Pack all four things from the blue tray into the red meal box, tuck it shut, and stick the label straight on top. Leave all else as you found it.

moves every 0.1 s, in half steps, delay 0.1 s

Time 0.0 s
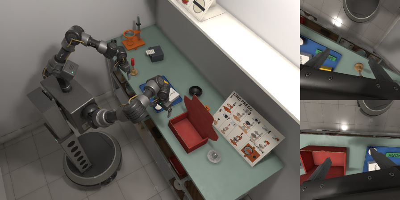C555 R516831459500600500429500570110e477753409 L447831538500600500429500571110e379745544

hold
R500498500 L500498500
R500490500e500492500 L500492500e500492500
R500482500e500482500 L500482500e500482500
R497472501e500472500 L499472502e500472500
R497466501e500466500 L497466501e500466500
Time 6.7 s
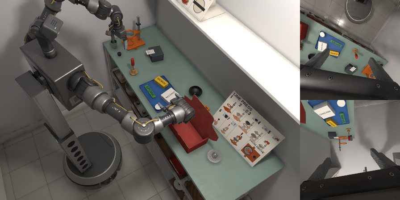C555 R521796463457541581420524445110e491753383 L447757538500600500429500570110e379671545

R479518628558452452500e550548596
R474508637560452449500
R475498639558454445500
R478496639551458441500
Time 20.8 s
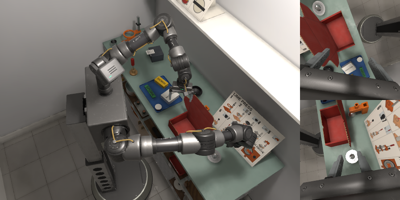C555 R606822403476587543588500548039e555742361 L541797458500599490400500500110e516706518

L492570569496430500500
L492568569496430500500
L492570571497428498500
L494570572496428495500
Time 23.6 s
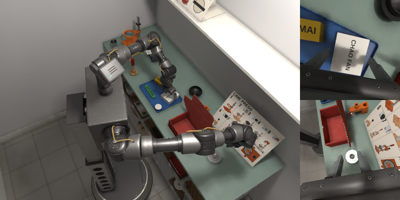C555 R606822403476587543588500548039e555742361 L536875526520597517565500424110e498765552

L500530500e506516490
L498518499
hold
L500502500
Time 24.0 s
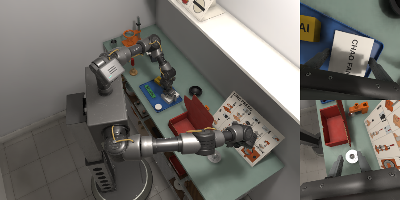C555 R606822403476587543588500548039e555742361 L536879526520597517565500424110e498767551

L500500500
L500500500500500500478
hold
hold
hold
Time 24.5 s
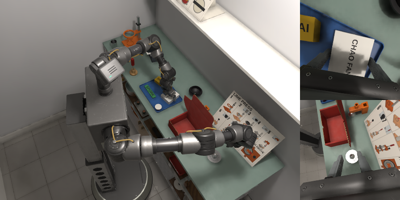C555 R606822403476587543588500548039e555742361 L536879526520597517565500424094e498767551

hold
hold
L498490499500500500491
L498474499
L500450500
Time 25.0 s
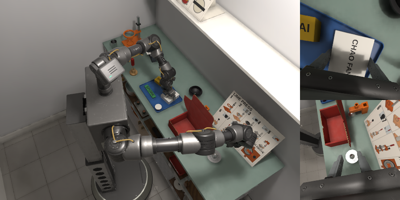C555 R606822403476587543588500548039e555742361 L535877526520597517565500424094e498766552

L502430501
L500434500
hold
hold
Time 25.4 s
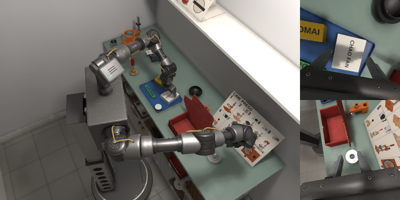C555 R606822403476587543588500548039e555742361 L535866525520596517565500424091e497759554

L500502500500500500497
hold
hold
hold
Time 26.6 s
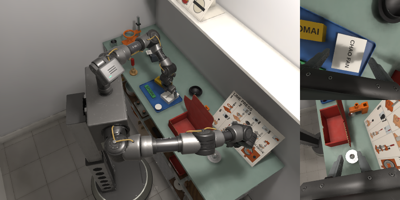C555 R606822403476587543588500548039e555742361 L535871526520597517565500424110e497762554

L497558501500500500500
L501540498
L500520500
L500506500
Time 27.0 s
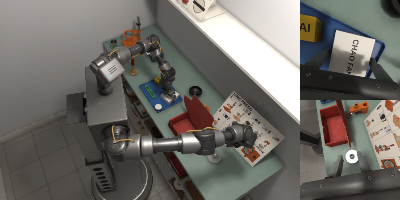C555 R606822403476587543588500548039e555742361 L535880526520597517565500424110e497769552

L498502499
hold
L500500500500500500477
hold
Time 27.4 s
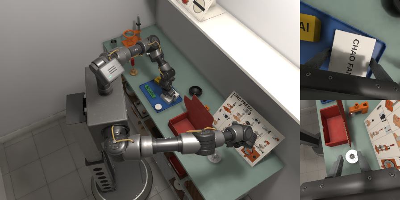C555 R606822403476587543588500548039e555742361 L535880526520597517565500424110e497769552

hold
hold
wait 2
L498496499
L498486499500500500490
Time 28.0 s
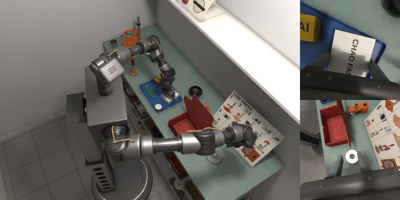C555 R606822403476587543588500548039e555742361 L535880526520597517565500424094e497769552

L500468500
L500440500e500458512
L500422500e498446515
L501442498e500462509
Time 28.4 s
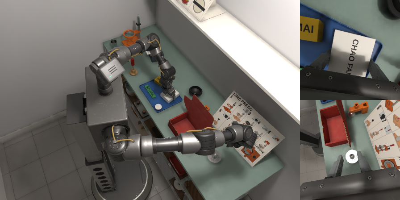C555 R606822403476587543588500548039e555742361 L535872526520597517565500424094e496762554

L501476498e501484503
L500496500
hold
hold
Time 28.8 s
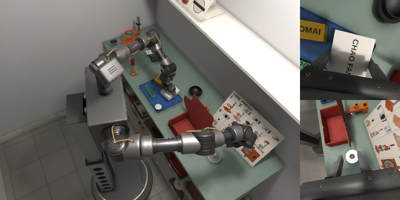C555 R606822403476587543588500548039e555742361 L535867526520597517565500424094e497760555

L489484471500502500500
L478468440500506500500
L471454413500508500500
L470450401500510500500
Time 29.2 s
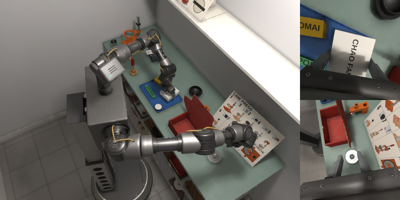C555 R606822404476587543588500548039e555742361 L532864519520597516564500423094e500758552

L477450393500510500500e567478432
L491456392502510501500
L516470392502510501500
L541484393500510500500
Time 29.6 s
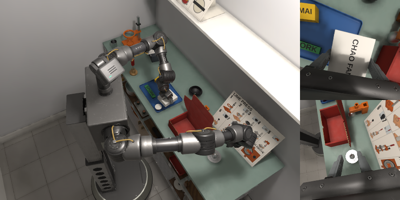C555 R606822403476587543588500548039e555742361 L529854498521597515558500419094e514755536

L557494397500510500500
L565498399500510500500
L566498402500510500500e543498402
L564498401498508499500e535498403
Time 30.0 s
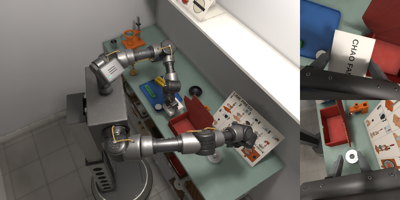C555 R606822403476587543588500548039e555742361 L540854477522597514552501415094e524755516

L564498401498506499500
L562506404
L550536422
L535570446
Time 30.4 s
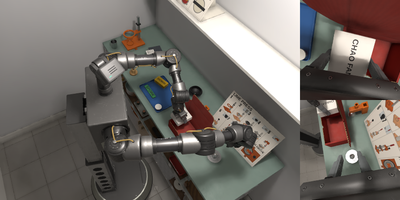C555 R606822403476587543588500548039e555742361 L553855457522597513549500413094e529758498

L517588473
L507582492
L498570503
L497554505
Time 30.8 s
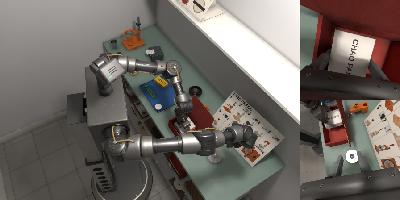C555 R606822403476587543588500548039e555742361 L557871451522597513549500413094e527771491

L499540502501500498500
L498528499
L498518499
L499512502500500500510
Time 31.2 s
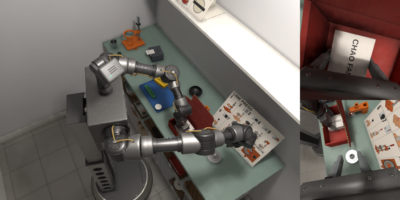C555 R606822403476587543588500548039e555742361 L556880452523597513549500413094e526776489

hold
hold
hold
hold
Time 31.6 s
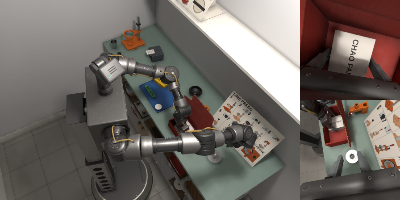C555 R606822403476587543588500548039e555742361 L556881452523597513549500413104e525776489

hold
L497462501e510468506
L496422500
L495388502
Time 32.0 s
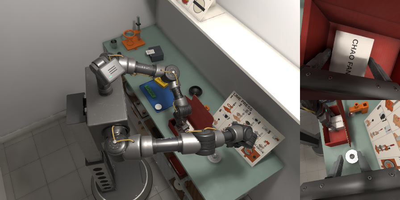C555 R606822403476587543588500548039e555742361 L556873452523597513549500413104e527770491

L488382509500498500496
L470406543500490500500
L449442579502478501493e496446573
L435472608501460503500e490454577
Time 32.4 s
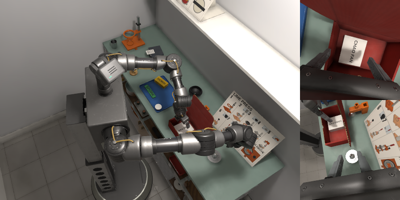C555 R606822403476587543588500548039e555742361 L550855459522596514555499417097e528757501

L430488619501446503496e485460572
L425498619500438500500e479476575
L422500619502434501496e470492586
L428500618501434503500e461500595
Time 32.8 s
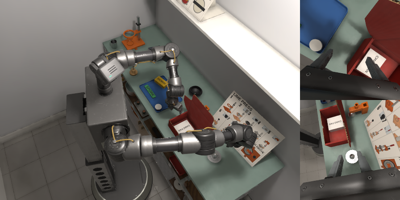C555 R606822403476587543588500548039e555742361 L536853483515596522584499445089e524752517

L431500620499436502496e451500596
L446506626500436500500
L461510627502436501496
L473514631502436501500
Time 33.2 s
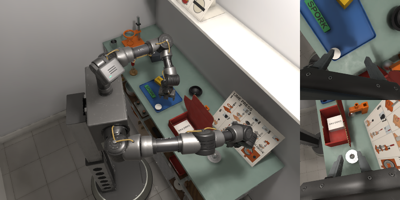C555 R606822403476587543588500548039e555742361 L525854508504597526599500488081e513752538

L480514631500436500497
L484514628500438500500e429498575
L486516629500438500500e433498563
L486514629500438500500e439498553
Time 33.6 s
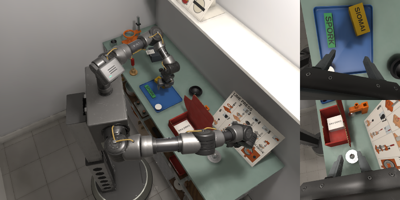C555 R606822403476587543588500548039e555742361 L522857535492597524595500532078e499752554

L485514626500438500500
L485512613500444500500
L488512596500454500500
L493506558503472499500
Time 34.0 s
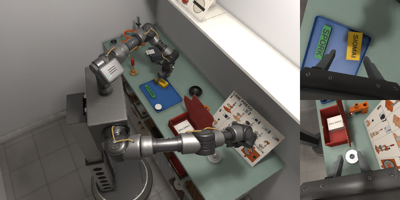C555 R606822403476587543588500548039e555742361 L519860558483597519575501566078e489753561

hold
hold
hold
hold
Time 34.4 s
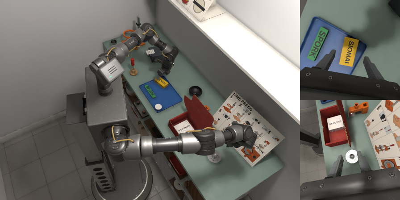C555 R606822403476587543588500548039e555742361 L519860561482597519572499570078e488754562

L500530500
L500558500
L500572500e506556485
L503562499
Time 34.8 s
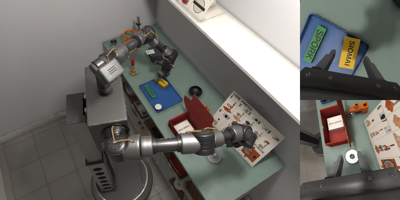C555 R606822403476587543588500548039e555742361 L519870561482597519572500570078e490760560

L499556497
L499546497
L498532499
L500518500
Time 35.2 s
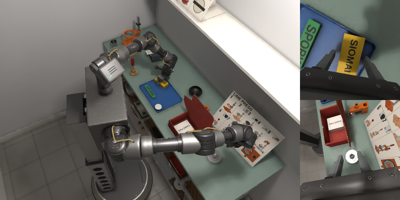C555 R606822403476587543588500548039e555742361 L519879561482596519572500570078e491768557

L500508500
hold
hold
L500498500500500500469
hold
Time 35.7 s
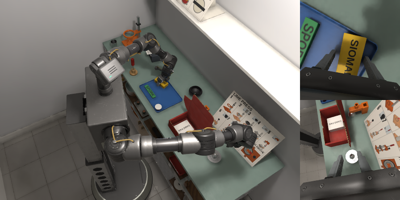C555 R606822403476587543588500548039e555742361 L519880561482597519572499570078e491768556

L500500500
hold
hold
hold
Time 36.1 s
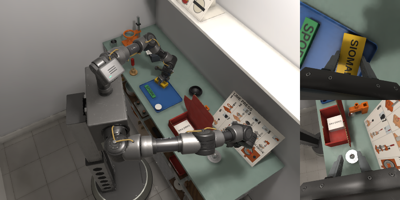C555 R606822403476587543588500548039e555742361 L519880561482597519572500570053e491768556

L500490500
L500474500500500500493
L500452500500500500504
L499432497
L498436499
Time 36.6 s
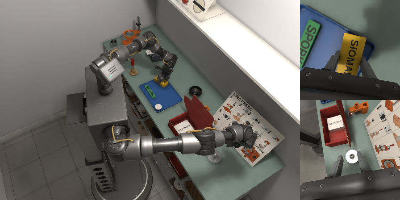C555 R606822403476587543588500548039e555742361 L519874561482597519572499570053e489763559

L500464500
hold
hold
hold
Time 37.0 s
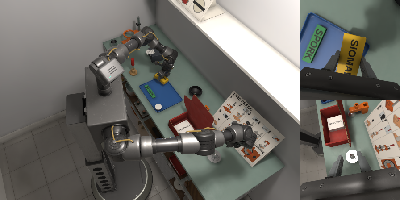C555 R606822403476587543588500548039e555742361 L519867561482597519572500570053e488760561

hold
hold
hold
hold
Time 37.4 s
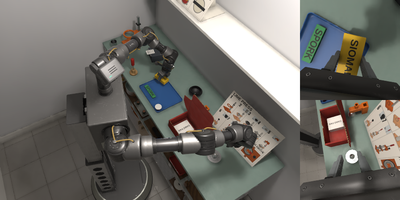C555 R606822403476587543588500548039e555742361 L519867561482596519572500570053e488760561

L504492468500514500500
L508484436500528500500e517486491
L512476408500538500500e531484481
L514474396500544500500e540484474
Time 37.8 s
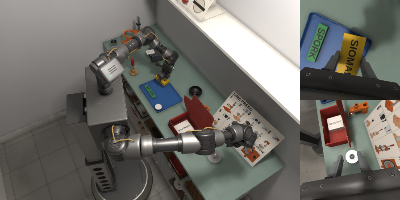C555 R606822404476587543588500548039e555742361 L520865553485597521580499560053e492758559

L515474390500548500500e546490466
L514474391499548502500e554490457
L514474391499546502500
L514474389499548502500
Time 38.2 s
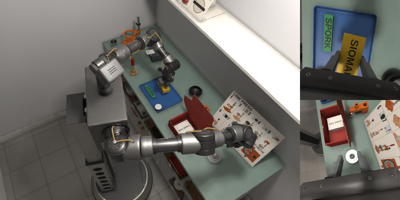C555 R606822403476587543588500548039e555742361 L523860531492597525595500531053e502756550

L515474387500548500500e570478427
L516474388500548500500e572468419
L522478391500546500500e566476413
L531482391500546500500
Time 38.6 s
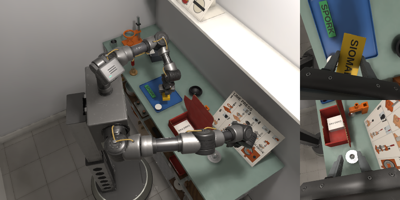C555 R606822403476587543588500548039e555742361 L526855508501597526600500497053e516752534

L544490396500546500500
L552496398500548500500
L558500400500548500500
L561498399500548500500
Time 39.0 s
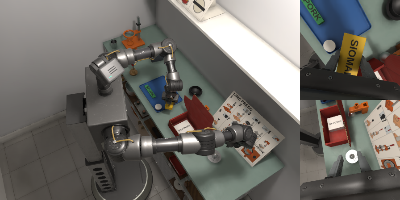C555 R606822403476587543588500548039e555742361 L535853487509596525593500464053e525752516

L560498400500546500500e527496419
L558498400498546499500e522494414
L559500398498548499500
L558500400498548499500
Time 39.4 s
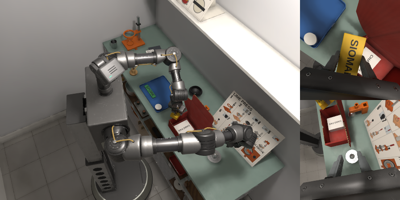C555 R606822403476587543588500548039e555742361 L547853466516597520577501436053e529752499

L558498400498548499500
L560498400499544497500
L558502400501530498500
L553510404500514500500
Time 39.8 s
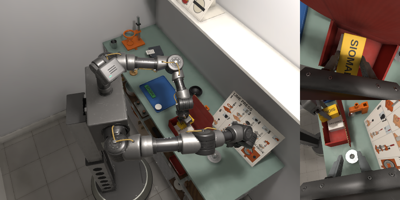C555 R606822403476587543588500548039e555742361 L559854445522597514552500415053e531753481

L543540423e487552420
L531570448e480582436
L515588476499500497500e477590462
L505584496e477580480
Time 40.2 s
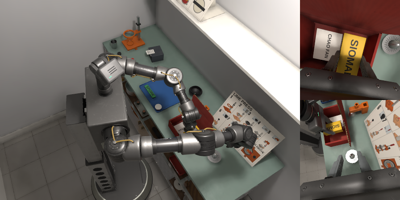C555 R606822403476587543588500548039e555742361 L567863431522597513549501413053e527766467

L498572503e480568491
L497556505
L498542503
L499530502
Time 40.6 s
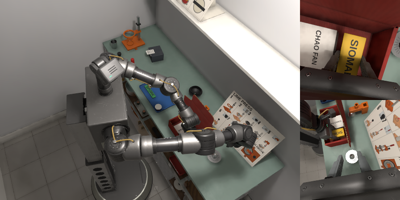C555 R606822403476587543588500548039e555742361 L567877431523597513549500413053e523777465

L499520502
L497512501500500500511
L499504502
hold
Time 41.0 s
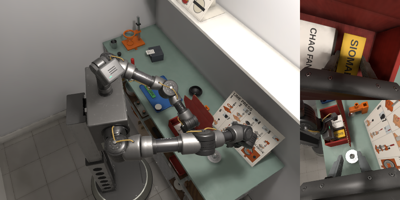C555 R606822403476587543588500548039e555742361 L567881431523597513549500413064e522779464

hold
hold
hold
L498462499
L497422498
